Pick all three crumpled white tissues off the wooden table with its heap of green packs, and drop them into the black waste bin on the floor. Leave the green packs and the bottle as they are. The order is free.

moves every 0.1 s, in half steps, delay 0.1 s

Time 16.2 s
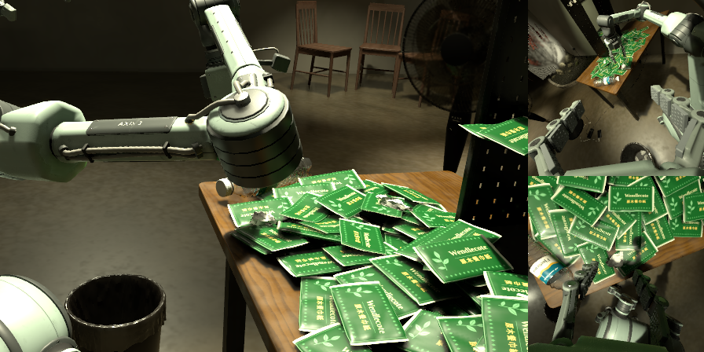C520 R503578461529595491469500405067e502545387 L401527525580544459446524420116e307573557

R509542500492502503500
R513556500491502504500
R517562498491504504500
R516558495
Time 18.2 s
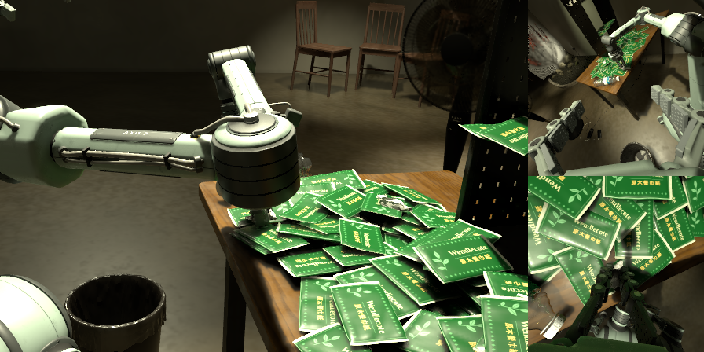C520 R508599459525595482467491406021e503552386 L401527525580544459446524420116e307573557

hold
hold
hold
hold
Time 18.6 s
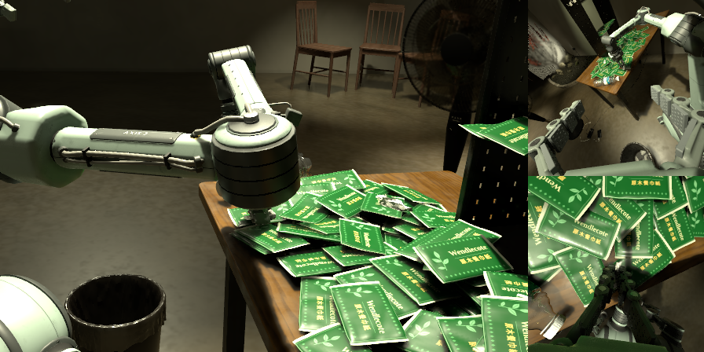C520 R508599459525595482467491406006e503552386 L401527525580544459446524420116e307573557

R500496500
R500484500
R500470500
R499456502
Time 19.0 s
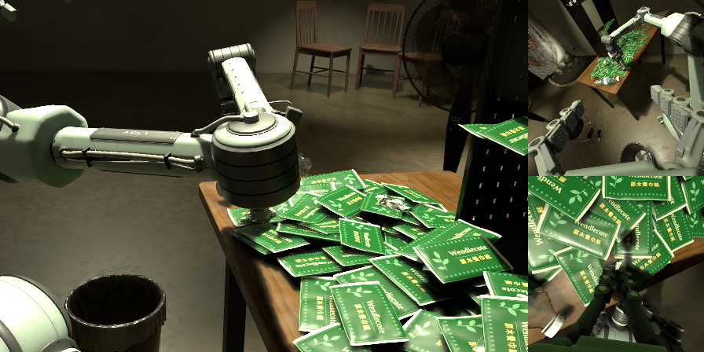C520 R508596459525595482467491406006e503551387 L401527525580544459446524420116e307573557

R497446505
R491440513
R484440521
R480448526
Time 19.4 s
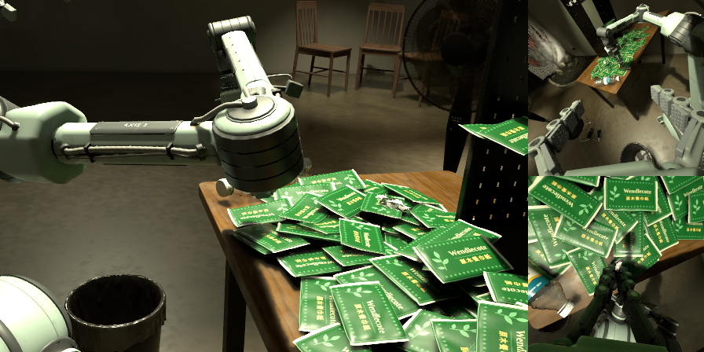C520 R507584461525595483467491406006e504544391 L401527525580544459446524420116e307573557

R481462524
R488482514
hold
hold
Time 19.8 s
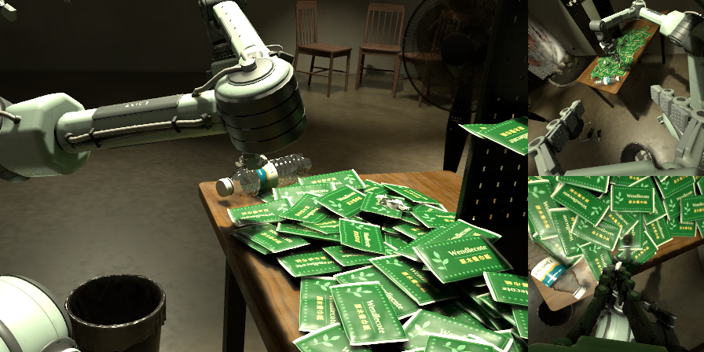C520 R504577465525595482467491406006e504539395 L401527525580544459446524420116e307573557

hold
R500500500
R492496511500496500500
R476492533503488499500
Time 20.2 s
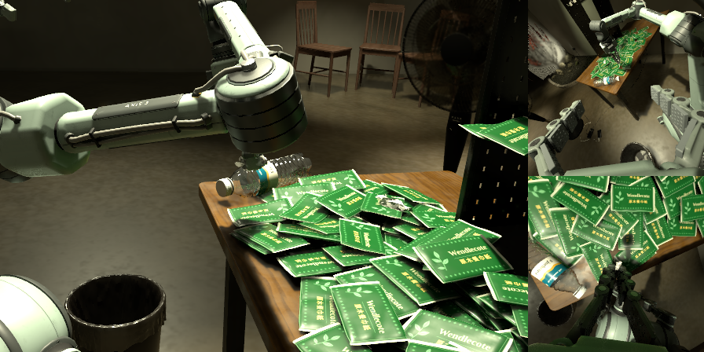C520 R503577465525595482467491406006e504538396 L401527525580544459446524420116e307573557

R459492553503480499500e498456539
R445494566503474499500e494446555
R440498577503472499500e492444563
R435504581503470499500
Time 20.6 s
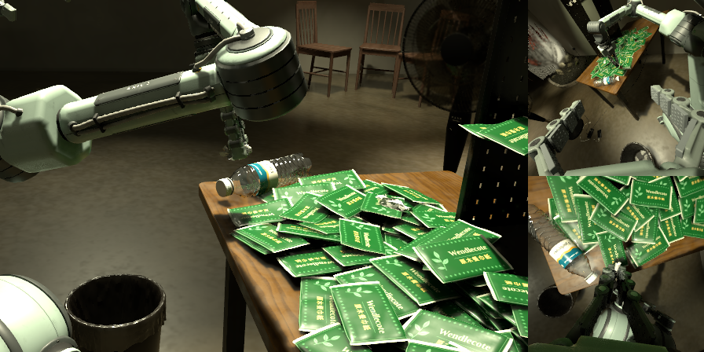C520 R494576478529595488483493402006e503527407 L401528525580544459446524420116e307573557

R434512583504468500500
R434522583504468500500
R438530580504468500500
R439536579505468498500e483480577
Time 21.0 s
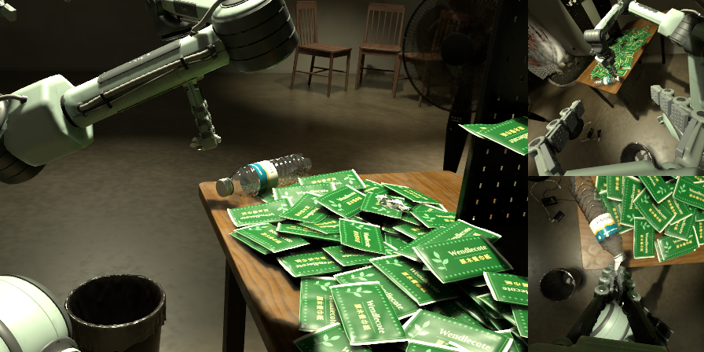C520 R479579496532595497506494400006e500519425 L401527525580544459446524420116e307573557

R440544577504468500500e481484576
R441550575504468500500
R444556572504468500500
R446560569504468500500
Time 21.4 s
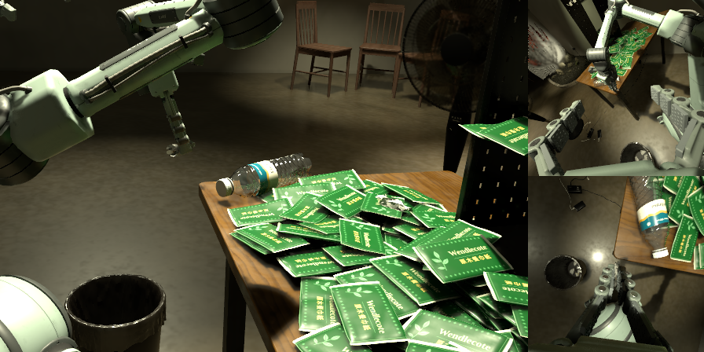C520 R466589512533594506530496405006e496518443 L401527525580544459446524420116e308573557

R447564567504468500500
R448568565506468501500
R452572563506468501500e481528567
R453576559505468498500e477528565
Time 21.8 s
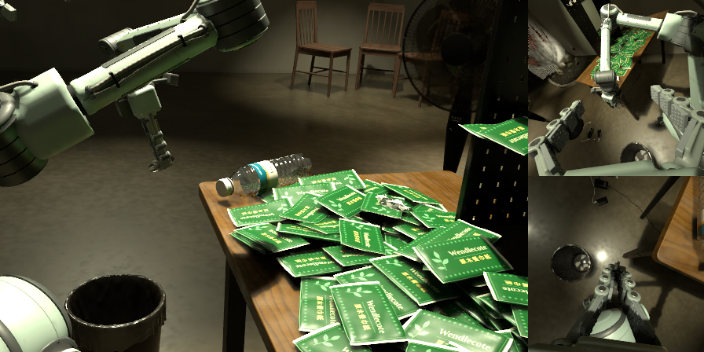C520 R453606528530594517554498416006e491523459 L401527525580544459446524420116e307573557

R456578558505468498500e478536563
R456580558504468500500e480542560
R457580557504468500500
R455580556505468498500
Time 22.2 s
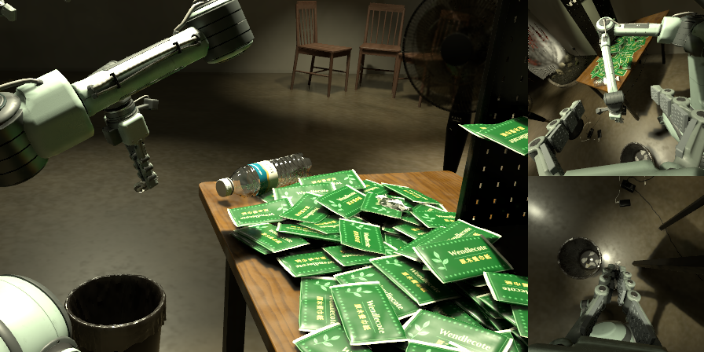C520 R445621539526593525570499429006e486532473 L401527525580544459446524420116e307573557

R455580556505468498500
R458580555504468500500
R458580555504468500500e471552543
R457580557505468498500e463552544
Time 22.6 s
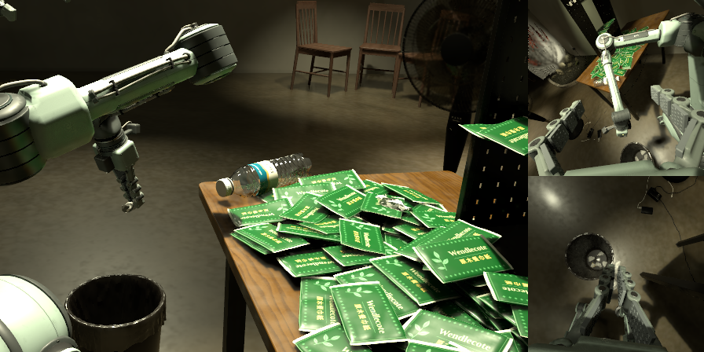C520 R435639551520592532585500447006e479543485 L401527525580544459446524420116e307573557

R457580557505468498500e463558541
R458580555504468500500e463562537
R460576551504470500500e460558533
R464568547504472497500
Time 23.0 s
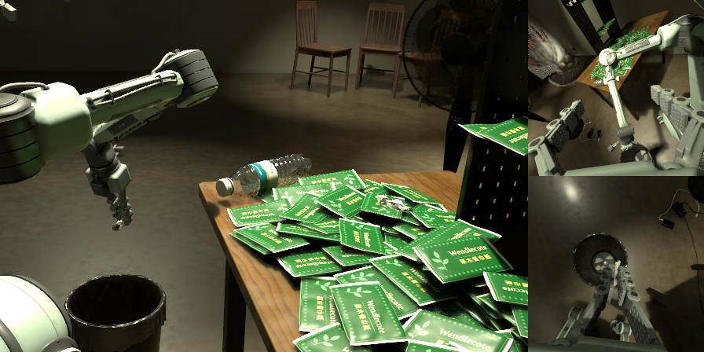C520 R425656563512591539595500468006e470556493 L401527525580544459446524420116e307573557

R470556541504476497500
R479542532503482499500
R488528519502488501500
R495512509
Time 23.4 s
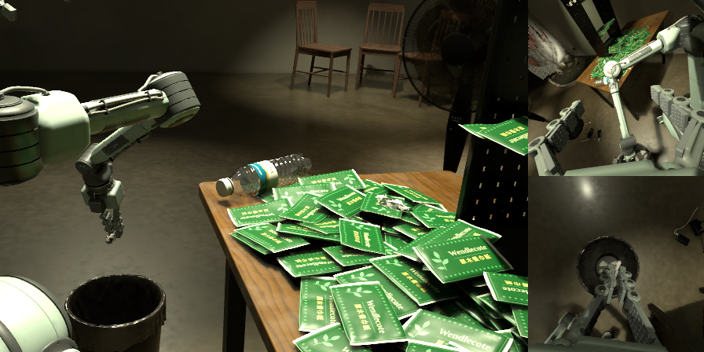C520 R418668571507591541599500484006e464564497 L401527525580544459446524420116e308573557

R501502503
hold
hold
hold
R502500501500500500540
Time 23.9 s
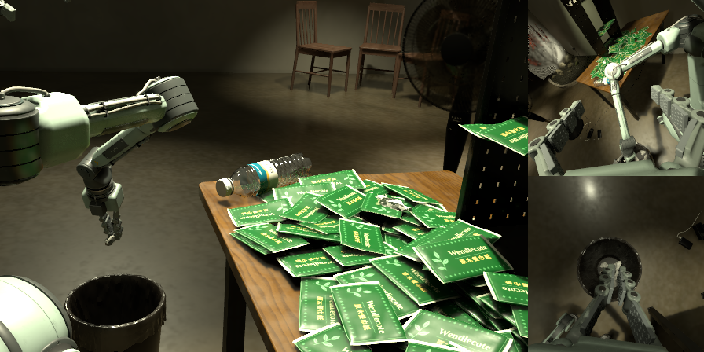C520 R418668572506591542599500485006e464565497 L401527525580544459446524420116e308573557

R500500500500500500540
R500500500500500500540
R500500500500500500540
R500500500500500500540
R500500500500500500540
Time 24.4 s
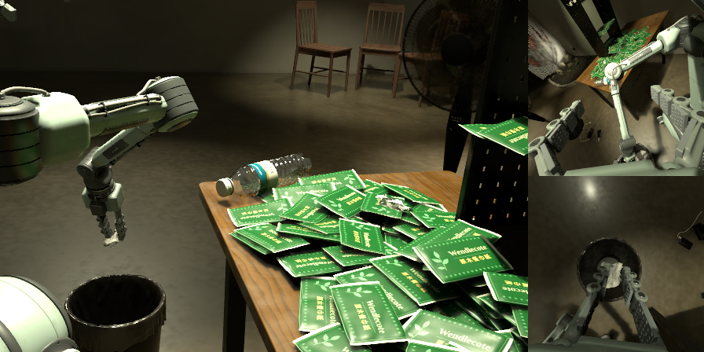C520 R418668572506591542599500485036e464565497 L401527525580544459446524420116e308573557

R500500500500500500528
hold
hold
hold
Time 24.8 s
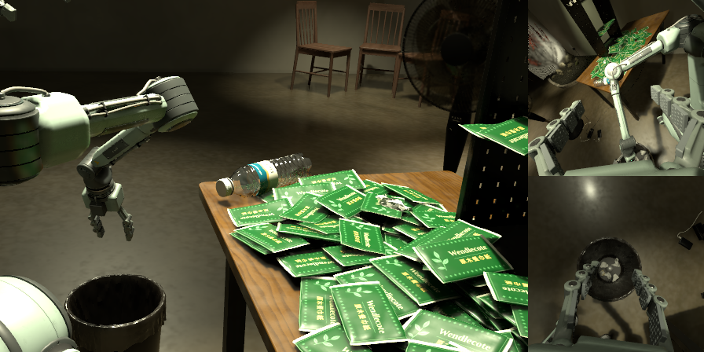C520 R418668572506591542599500485064e464565497 L401527525580544459446524420116e308573557

hold
hold
hold
hold
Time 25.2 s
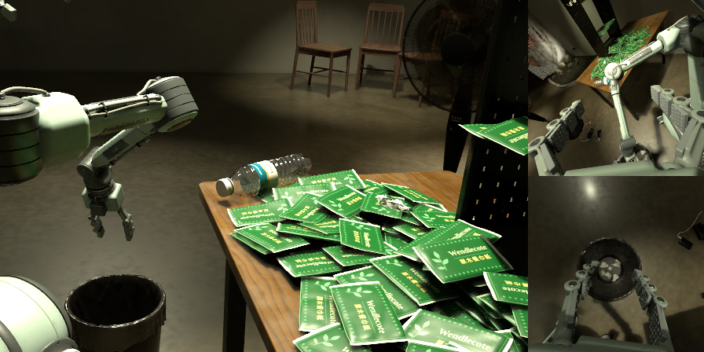C520 R418668572506591542599500485064e464565497 L401527525580544459446524420116e308573557

hold
hold
R511482492500506500484
R525462482500514500500
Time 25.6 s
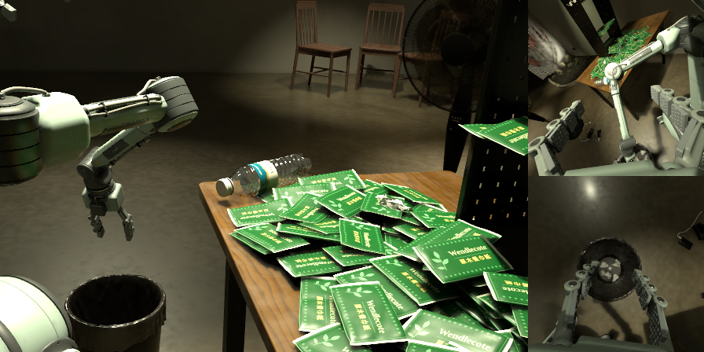C520 R419667571507591542599500483064e465564496 L401527525580544459446524420116e308573557

R538446475500518500500
R543436469499522502500e538448475
R550424465499526502500e538440470
R553418462499528502500e539438464
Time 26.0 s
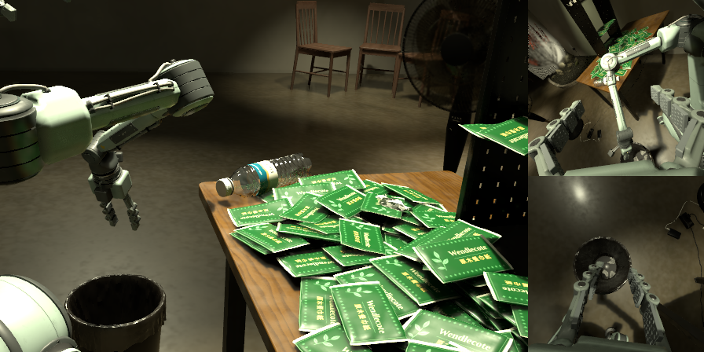C520 R429653565513590541595501467048e474552491 L401527525580543459446524420116e307573557

R557418460497530501500
R557416460497530501500
R555416459497528501500
R555418459497530501500
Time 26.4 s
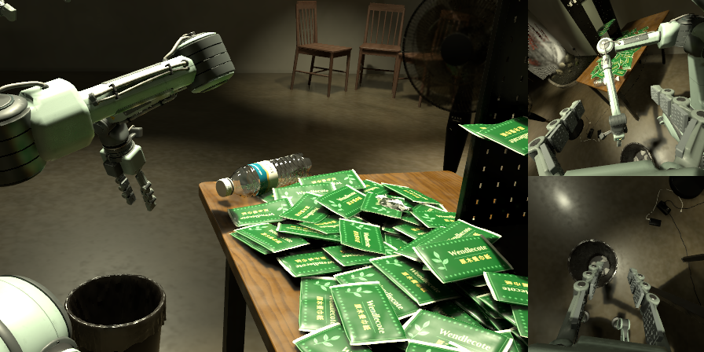C520 R441634556520591536585502448048e483540480 L401527525580543459446524420116e308573557

R556418462497530501500e526446450
R556416462498530499500e522446449
R557416460500530500500e522452444
R558416458499530502500e522458441
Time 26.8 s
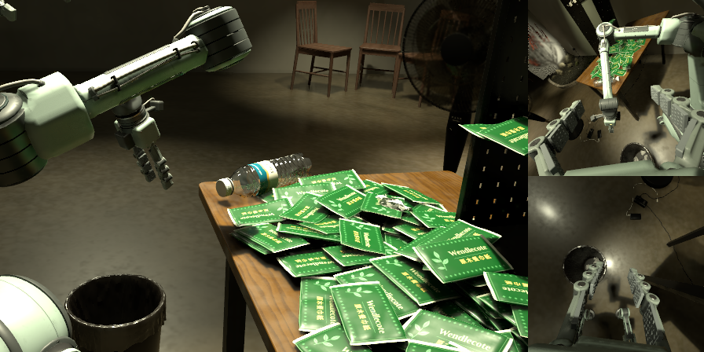C520 R453616547527591531571503430048e489529468 L401527525580543459446524420116e307573557

R558418458497528501500e519462442
R558420458497528501500e516466443
R562424455497530501500e517470441
R565428453497530501500e515474440
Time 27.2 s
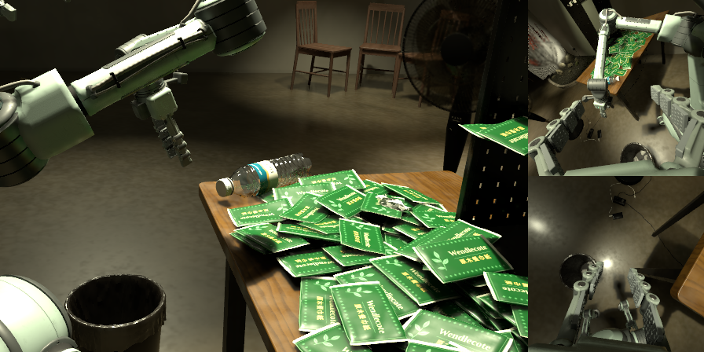C520 R466598537532592524555503416048e493522454 L401527525580543459446524420116e307573557

R568430452497530501500
R572434449497530501500
R575440447500530500500
R576446445500530500500
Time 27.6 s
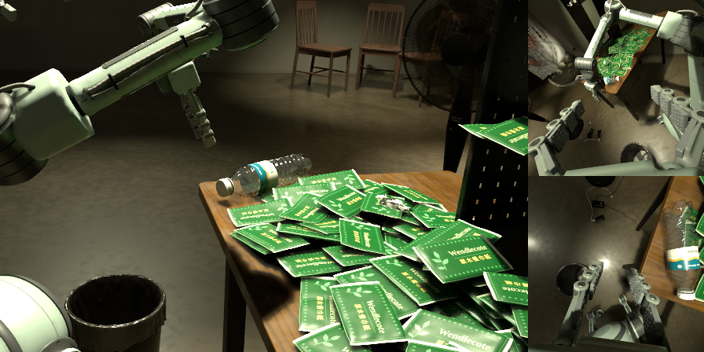C520 R481584526535592516535503406048e497519440 L401527525580543459446524420116e307573557

R579452444497530501500e511496440
R581458443497528501500e509500444
R583464440498528499500e511506445
R584470438498530499500e510510446
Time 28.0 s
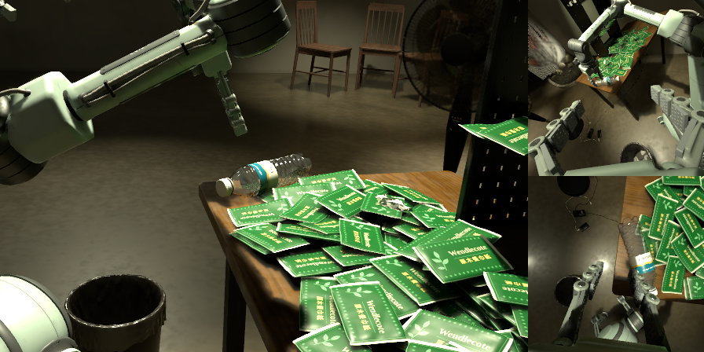C520 R499574513537593508514503401048e500520426 L401527525580543459446524420116e307573557

R586474439497530501500
R588480440497530501500
R589488438498530499500
R587494437500528500500
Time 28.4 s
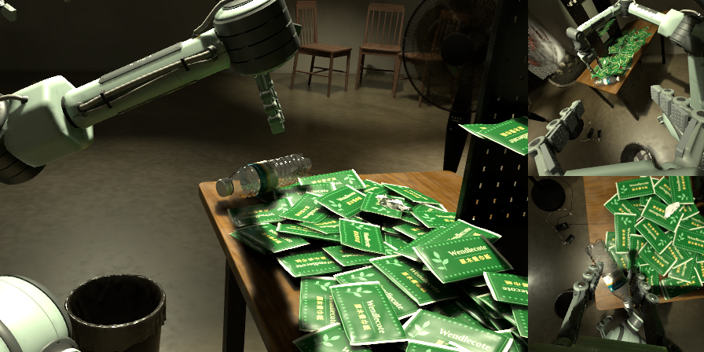C520 R518570499536593499491502400048e502524416 L401527525580543459446524420116e307573557

R587498437500528500500e506518463
R587504437498530499500e503516468
R589508438498530499500e504518475
R589512438497528501500
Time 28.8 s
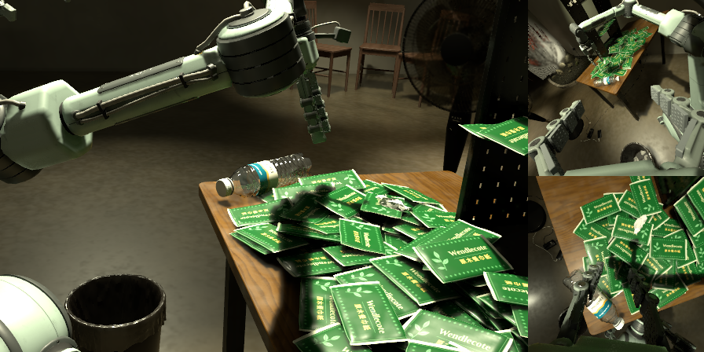C520 R537570485534594491469502405048e503529408 L400528525580543459446524420116e307573557

R582512441497526501500
R572512448498524499500
R561508457499520497500
R546506468498514499500
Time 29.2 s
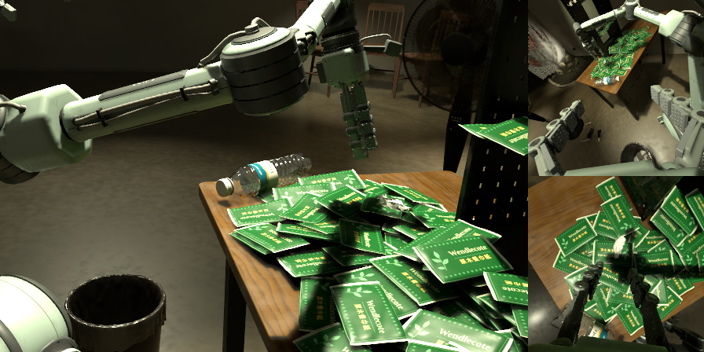C520 R555572473531594484451501413048e504532406 L401527525580544459446524420116e307573557

R524504483500508500500
hold
hold
hold
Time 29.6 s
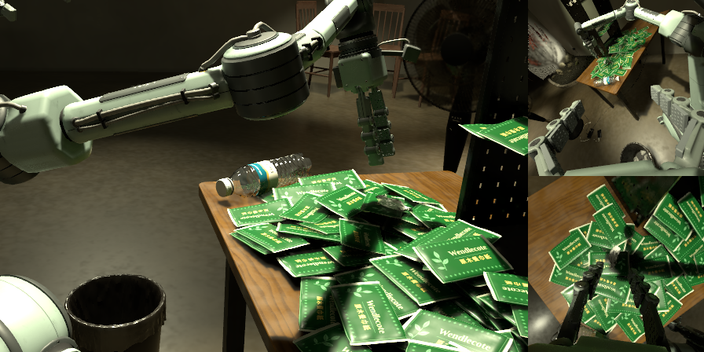C520 R556573471530594483449501414048e505533406 L401527525580544459446524420116e307573557

R500500500
hold
R506512501497504501500
R515530501495510502500
R522550500492514503500e504496531
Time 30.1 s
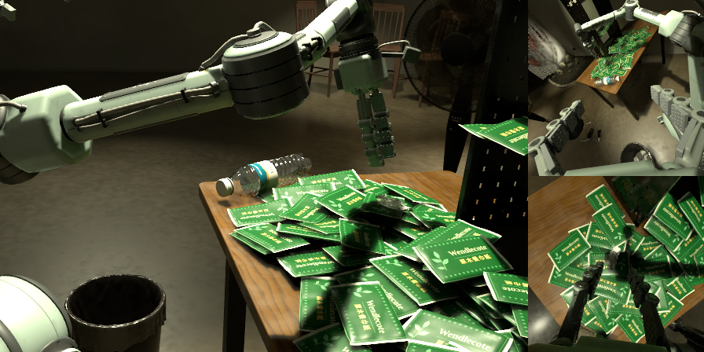C520 R558576472529594480446499416048e505533408 L400527525580544459446524420116e307573557

R525562500491518504500e506504539
R524564497491516504500e509520534
R522560493495510502500e510528516
R516546490
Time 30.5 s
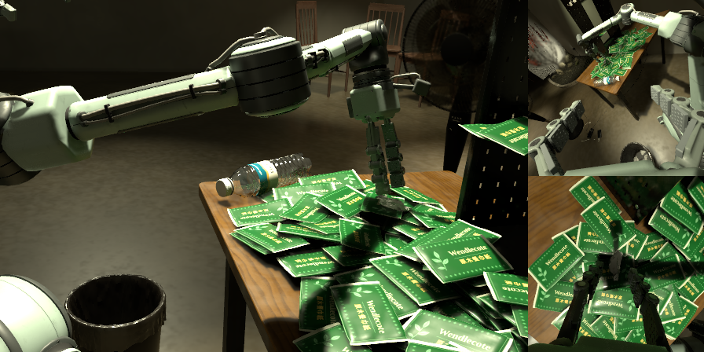C520 R563589471523593471438492422048e507536415 L401527525580544459446524420116e307573557

R510534489
R505522494502500501500
hold
R500500500500500500500
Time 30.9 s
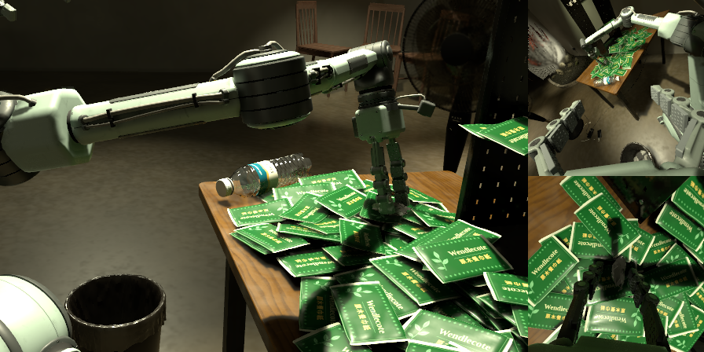C520 R565595469523593472437492423048e507538414 L401527525580544459446524420116e307573557

R500500500500500500460
R500500500
hold
hold
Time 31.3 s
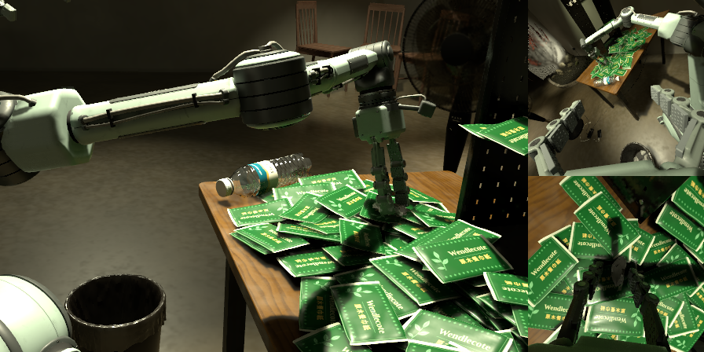C520 R565594469523593472437492423045e507538414 L401527525580544459446524420116e307573557

hold
hold
hold
R500500500500500500497
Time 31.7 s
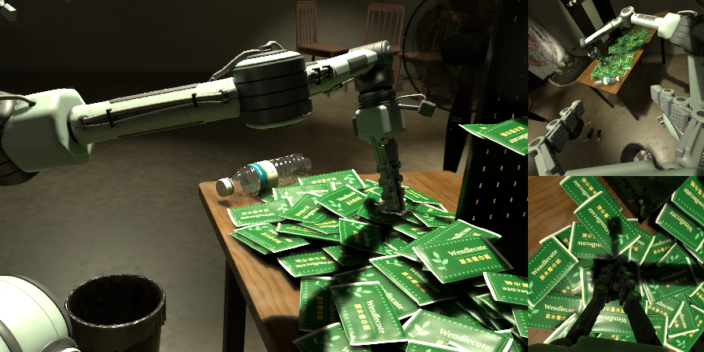C520 R565594469523593472437492423006e507538414 L401527525580544459446524420116e307573557

hold
hold
R500498500
R500486500
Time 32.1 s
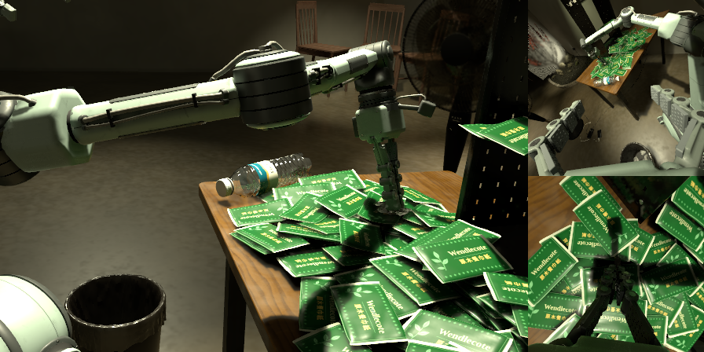C520 R565594469523593472437492423002e507538414 L401527525580544459446524420116e307573557

R500470500
R499454502
R495446504
R486440509
